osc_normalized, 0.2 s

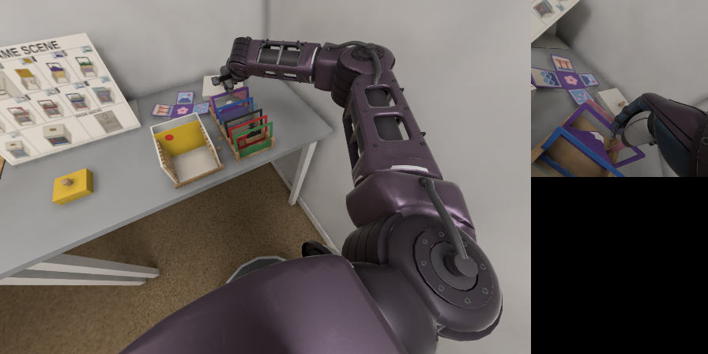R 681 -158 137, 19 1 -98, 98 6 19, 0, tips 13 37 103, 18 45 105, 5 45 105, -8 34 53, -18 33 48. Base. Camera 114 -31 501, 48 -22 -85, -42 -91 0

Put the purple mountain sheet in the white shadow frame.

[0.003, 0.002, 0.222, 0.000, 0.000, 0.000, 0.99, 0.000, 0.000, 0.000, 0.000, 0.000, 0.000, 0.000, 0.000, 0.000, 0.000, 0.000, -0.008, 0.005, 0.000, -0.010, 0.000, 0.000, 0.000]
